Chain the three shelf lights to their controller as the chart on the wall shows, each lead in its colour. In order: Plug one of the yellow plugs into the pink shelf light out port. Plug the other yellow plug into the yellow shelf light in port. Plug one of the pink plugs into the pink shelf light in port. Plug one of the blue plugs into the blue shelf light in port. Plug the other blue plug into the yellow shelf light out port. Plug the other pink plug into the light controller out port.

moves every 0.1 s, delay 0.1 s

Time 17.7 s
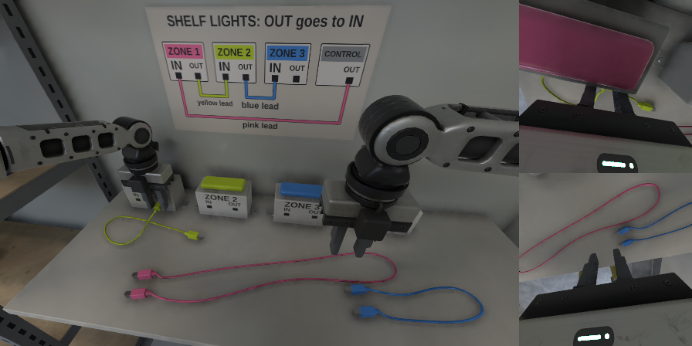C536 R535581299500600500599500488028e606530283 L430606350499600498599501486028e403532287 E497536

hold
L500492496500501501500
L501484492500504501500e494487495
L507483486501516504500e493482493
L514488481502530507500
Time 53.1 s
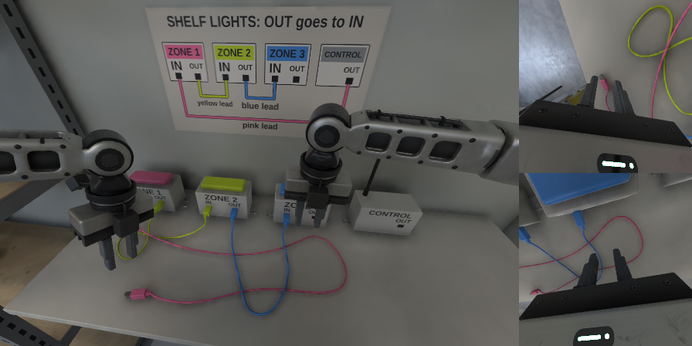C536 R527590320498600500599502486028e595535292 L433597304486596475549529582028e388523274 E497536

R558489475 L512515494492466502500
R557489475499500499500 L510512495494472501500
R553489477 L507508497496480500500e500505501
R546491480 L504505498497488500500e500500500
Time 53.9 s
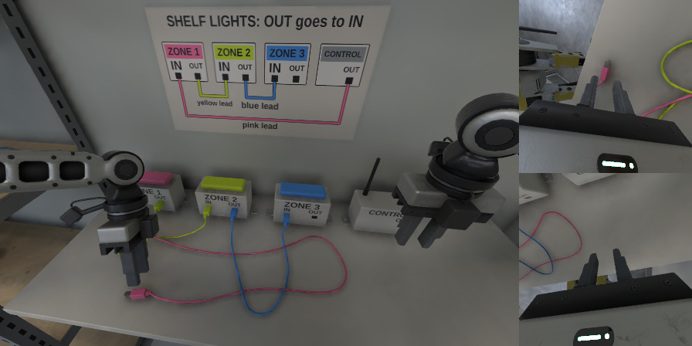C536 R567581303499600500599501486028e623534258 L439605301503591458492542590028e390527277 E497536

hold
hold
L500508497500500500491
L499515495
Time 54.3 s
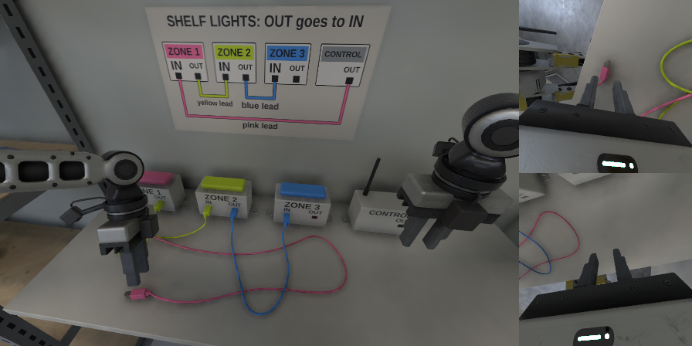C536 R567581303500600500599500486028e623534257 L440605301503591458492542590028e391527277 E497536

L499515494
L500511495
L500508497
L500506498
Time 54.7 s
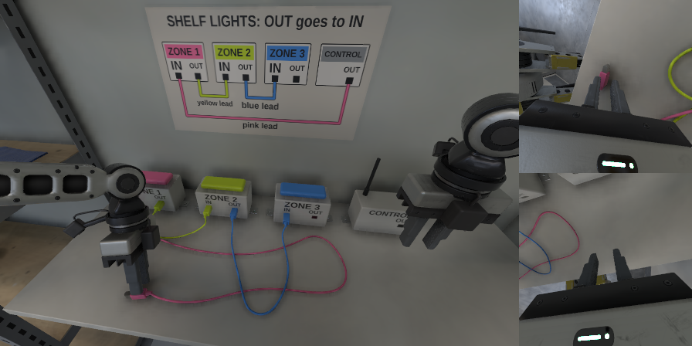C536 R567581303500600500599500486028e623534258 L439611299503591458492542590019e390530277 E497536

L501503496
L501502493
L501504491
L501506492
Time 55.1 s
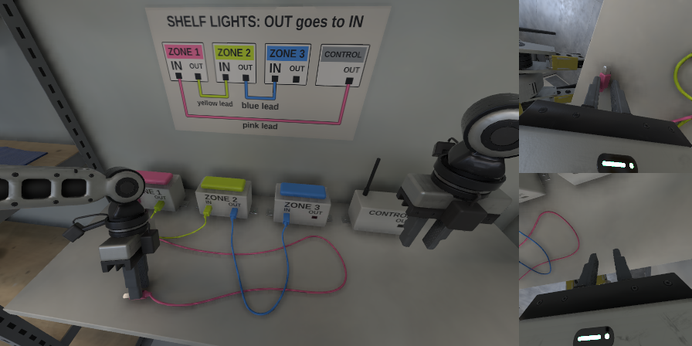C536 R567581303500600500599500486028e623534258 L439611297503591458492542590020e390530276 E497536

L501505495
hold
L500502499499500500491
L500502499499500500491
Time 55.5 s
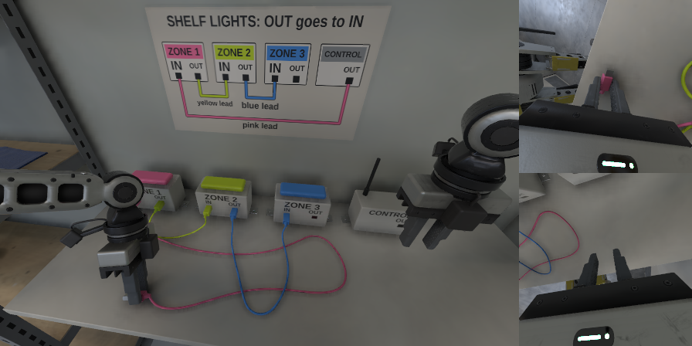C536 R567581303500600500599500486028e623534258 L440612295503591458492542591018e389531276 E497536

L500502499500500500492
L500502499500500500492
L500502499500500500492
L500501499500500500492
hold
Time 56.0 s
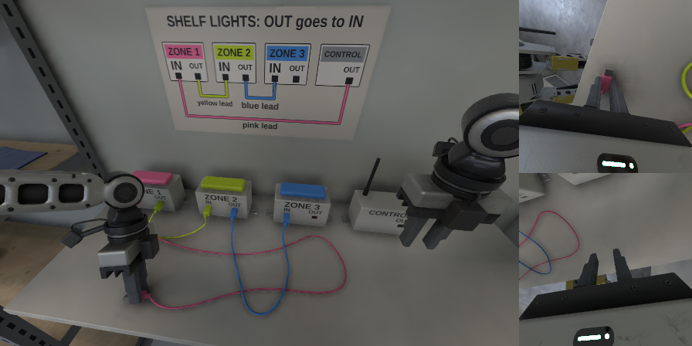C536 R567581303500600500599500486028e623534258 L440613295503591458492542591015e389531276 E497536

hold
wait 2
L500491499500503500500
L503479501503508500500
R500500500 L515470510509519499500
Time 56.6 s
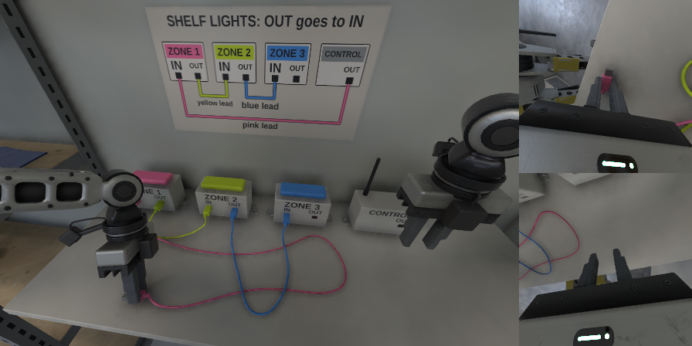C536 R567581303500600500599500486028e623534257 L440610295502591459495541591015e389530275 E497536

L527469518514531498500e518478514
L538478524516538496500e525481520
L543488527517539494500e526489520
L541494526515536492500e524495517
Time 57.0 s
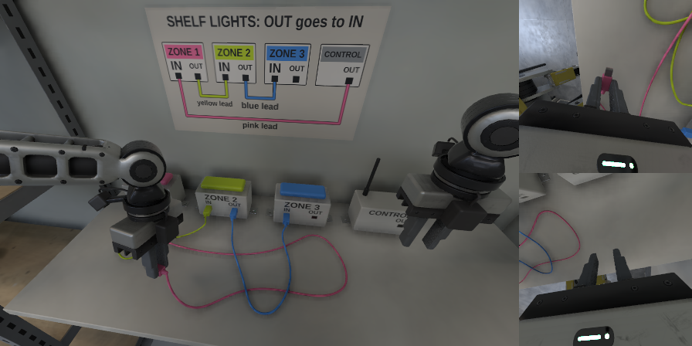C536 R567581303500600500599500486028e623534258 L452599303492598480539521589015e395523280 E497536

L537495524513532491500
L527496518509524492500
L516498510505515495500
L507499505502507497500
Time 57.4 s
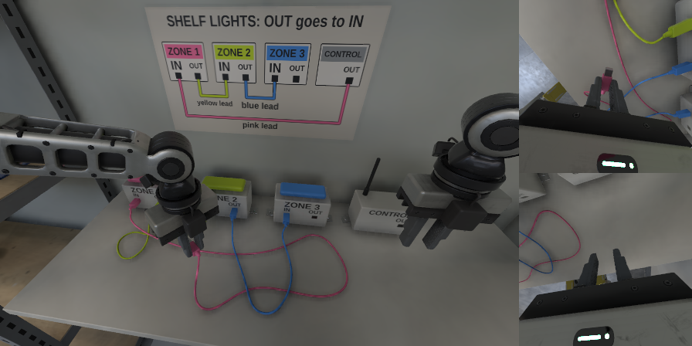C536 R567581303500600500599500486028e623534258 L466597312498600499574502567015e403521286 E497536

hold
L500500500
hold
B500500499
B500500494
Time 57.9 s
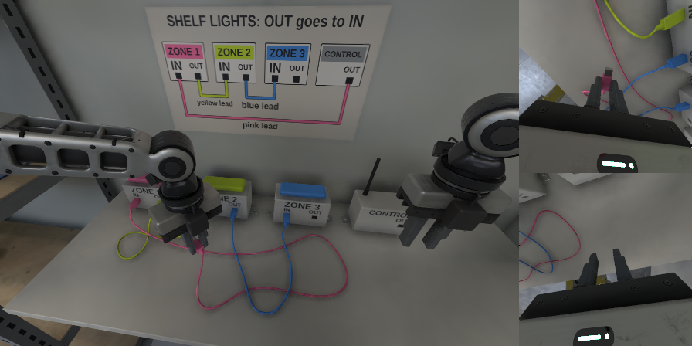C536 R567581303500600500599500486028e623534258 L467597313500600500577500564015e403522286 E497536

B500500485
B500500474
L501500500 B500500463
R501500500 B500500452
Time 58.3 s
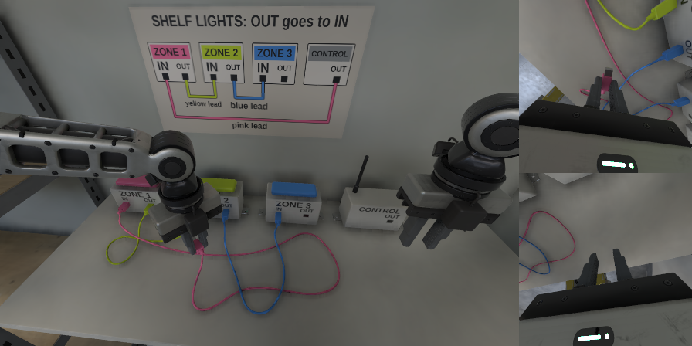C536 R567581303500600500599500486028e623534259 L467597313500600500577500564015e402522285 E497536

R501500499 B500500443
B500500436
L501500500 B500500431
B500500426
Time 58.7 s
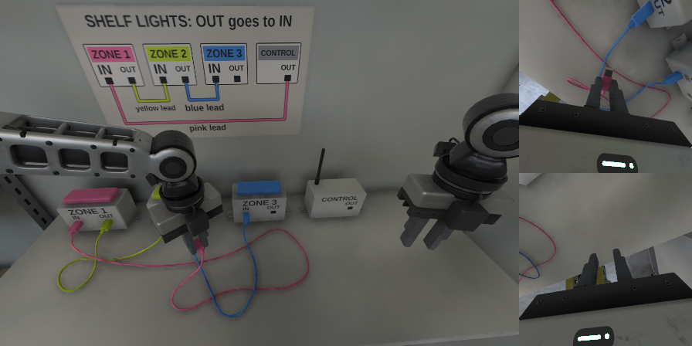C536 R568581303500600500599500486028e622534260 L468597313500600500577500564015e402522284 E497536

B500500422
B500500420
B500500420
B500500422
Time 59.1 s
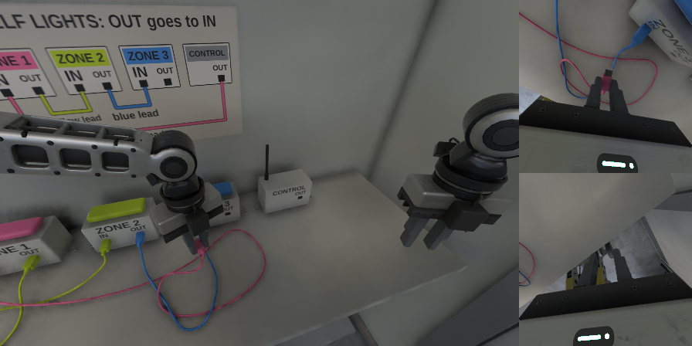C536 R568581303500600500599500486028e622534261 L468597313500600500577500564015e402522283 E497536

B500500425
B500500430
B500500436
B500500443
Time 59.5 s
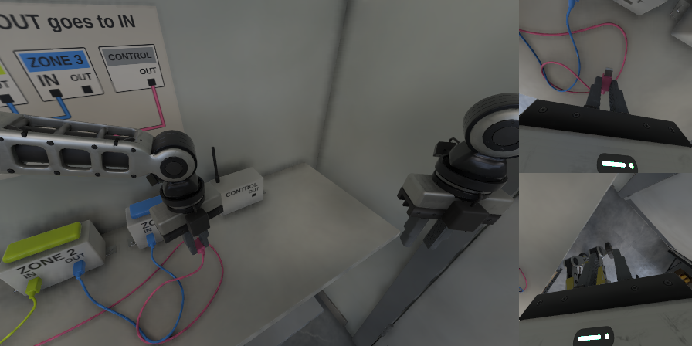C536 R568581303500600500599500486028e622534260 L468597313500600500577500564015e402522284 E497536

B500500451
L499500500 B500500461
B500500472
B500500483
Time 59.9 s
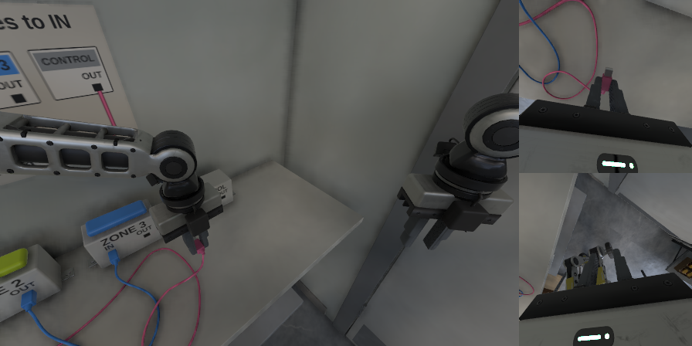C536 R568581303500600500599500486028e623534258 L468597313500600500577500564015e403522285 E497536

R499500501 L499500500
hold
hold
hold
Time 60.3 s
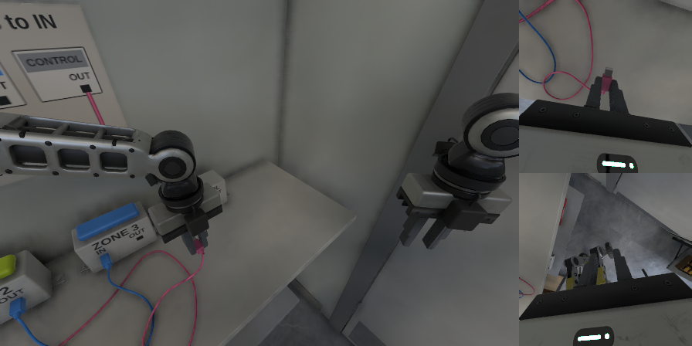C536 R567581303500600500599500486028e623534257 L467597313500600500577500564015e403522286 E497536

hold
E509500
E534500
E567500
E599500
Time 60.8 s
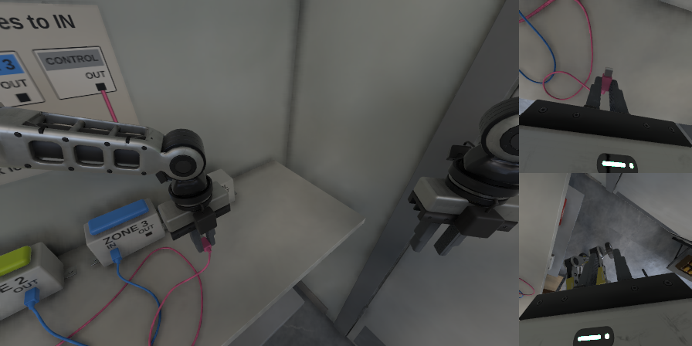C536 R573581298500600500598500479028e625534248 L474597315500600500581500558015e408522293 E501536

E621500
E627500
E616500
E590500
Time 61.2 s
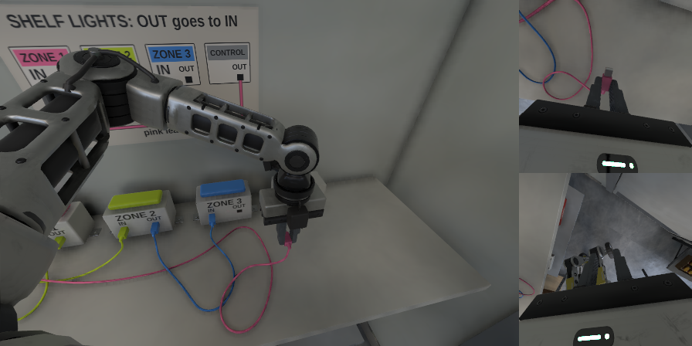C536 R599581253500600500576500435028e621534185 L520597316500600500599500512015e452522328 E530536

E554500
hold
hold
hold
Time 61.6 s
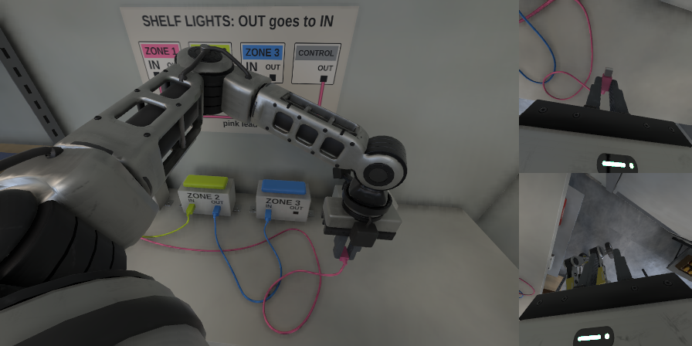C536 R603581228499600500558500418028e608534157 L541597308500600500599500488015e478522336 E544536

hold
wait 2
L508501503
L519503508
L534505514
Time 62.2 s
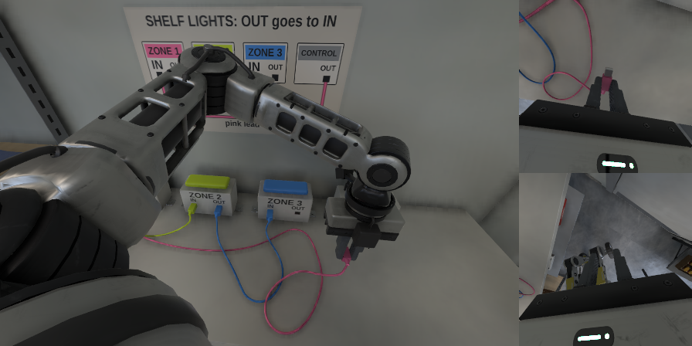C536 R603581228500600500557500418028e608534156 L543597308500600500599500488015e479522336 E544536

L546506518500499499500
L554507521
L554508523e541512481
L544511525
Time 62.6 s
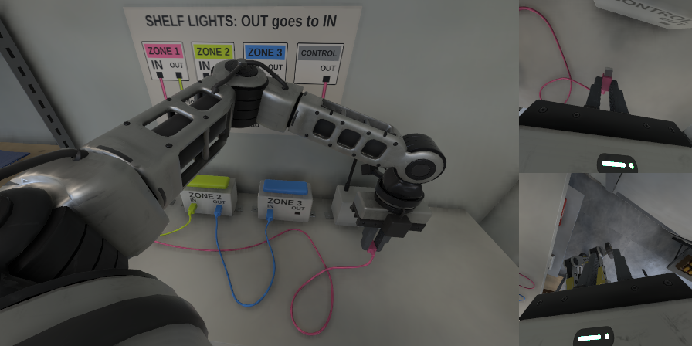C536 R603581228500600500557500418028e608534156 L561600315500600499599500488015e493527332 E544536

L532513526501500498500
L518512522
L508509516
L502505508
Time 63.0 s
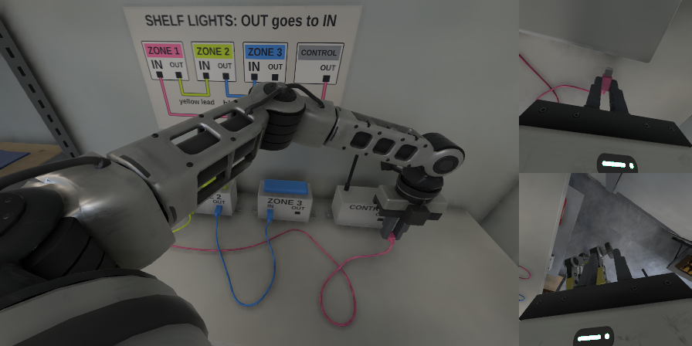C536 R603581228500600500557500418028e608534156 L575604325501600499599499488015e504533325 E544536

hold
hold
hold
hold
L500501505
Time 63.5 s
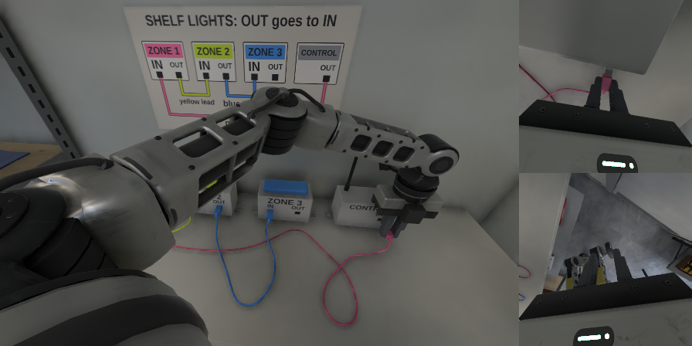C536 R603581228500600500557500418028e608534156 L576606327502600500599498488015e505534325 E544536

L499501510
L500501511
L501500510
L501500510501500500500
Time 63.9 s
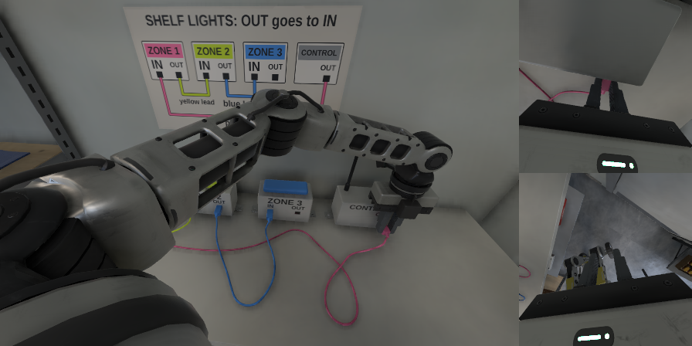C536 R603581228500600500557500418028e608534156 L576606331501600500599499489015e505535325 E544536

L501500511
L501500514503500500500
L501500514
L501500513504500499500
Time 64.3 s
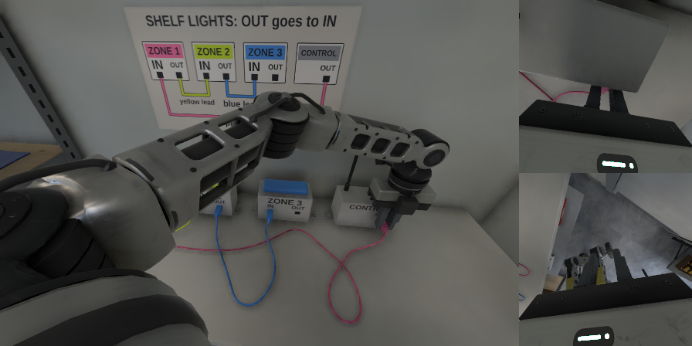C536 R603581228500600500557500418028e608534156 L576606333501600500599499488015e506536325 E544536

L501500513
hold
L501500509
hold
L501500508
L500500505501499499500
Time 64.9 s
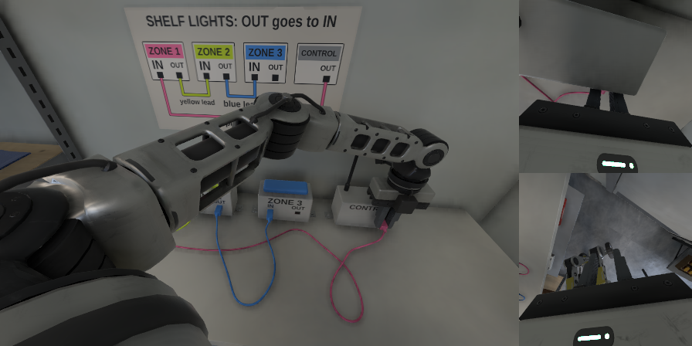C536 R603581228500600500557500418028e608534156 L576606334501600501599499488015e506536325 E544536

L500500501499499500500
L500500499
L499500498
L499500497
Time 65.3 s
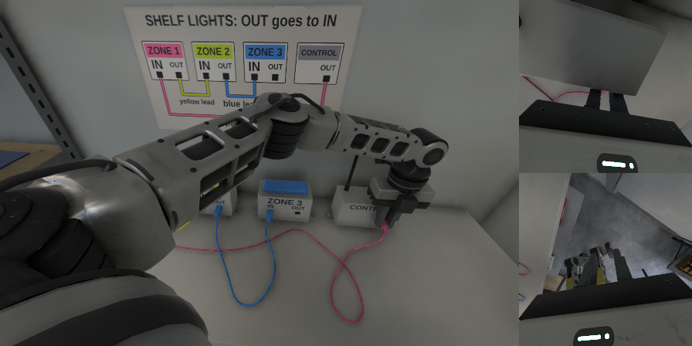C536 R603581228499600500557500418028e608534156 L576606334501600500599499489015e505536324 E544536

hold
hold
L499500497499500500513
hold
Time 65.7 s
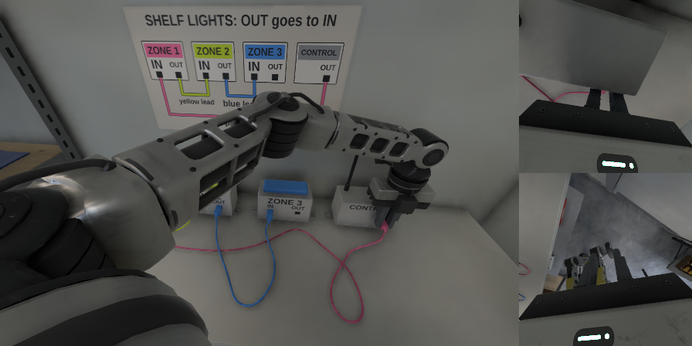C536 R603581228499600500557500418028e608534156 L576606334502600501599498488015e505535325 E544536

hold
hold
L499495498
L497486494e497486502
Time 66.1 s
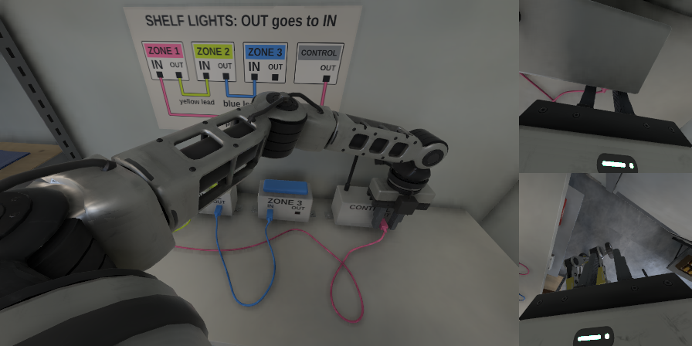C536 R603581228499600500557500418028e608534156 L576606333502600500599498488028e505536325 E544536

L485478490e484478510
L465475487e465476520
L448476487500500501540
L440481487500500501540
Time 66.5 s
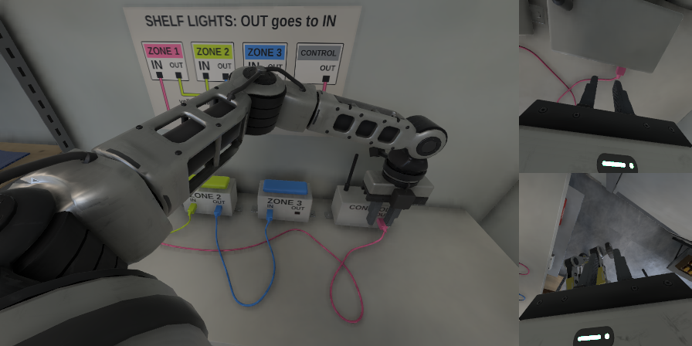C536 R603581228499600500557500418028e608533156 L566597329502600500599498488030e497528330 E544536

L439483488499500501524
L438483488
L437483489e441490507
L437484489e440492502
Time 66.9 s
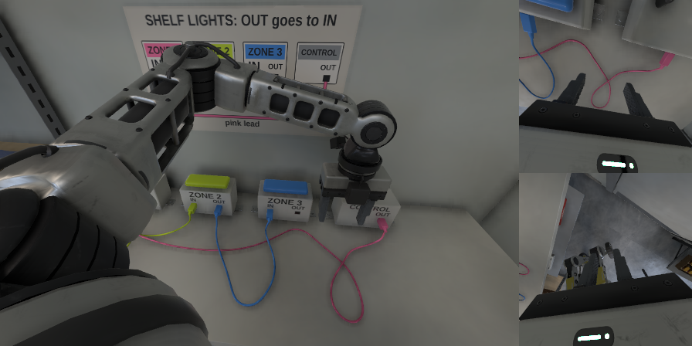C536 R603581228499600500557500418028e608534156 L540589324501600500599499488069e473521337 E544536

L440485489e443495497
L446486490500500502500
L457488492
L471492494
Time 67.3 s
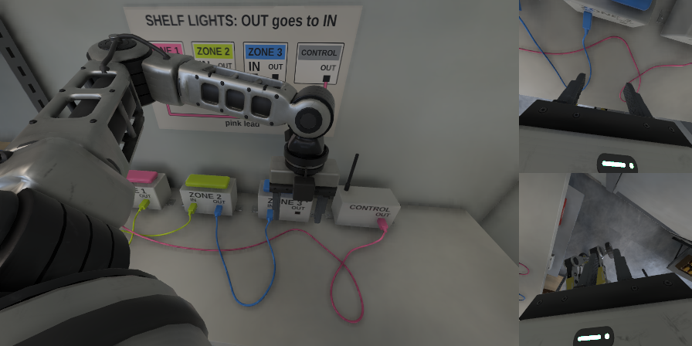C536 R603581228499600500557500418028e608534156 L516582319501600501599499488069e448519337 E544536

L484496497
hold
L499500500
hold
